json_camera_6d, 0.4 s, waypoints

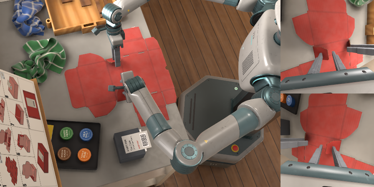R -112 -154 1751, 2 71 70, -30 -67 68, 42. L -73 -30 1705, -20 -1 98, -22 -97 -6, 42. Base. Camera 1616, 11 -38 -92
{"right": {"position": [-0.112, -0.154, 1.751], "rotation": [-0.955, 0.222, -0.199, -0.297, -0.669, 0.682], "gripper": 0.042}, "left": {"position": [-0.073, -0.030, 1.705], "rotation": [-0.954, 0.226, -0.195, -0.219, -0.974, -0.060], "gripper": 0.042}, "base": [0.000, 0.000, 0.000]}

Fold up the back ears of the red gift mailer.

{"right": {"position": [-0.105, -0.135, 1.756], "rotation": [-0.954, 0.218, -0.205, -0.299, -0.671, 0.679], "gripper": 0.039}, "left": {"position": [-0.075, -0.040, 1.721], "rotation": [-0.954, 0.221, -0.203, -0.213, -0.975, -0.063], "gripper": 0.038}, "base": [0.000, 0.000, 0.001]}
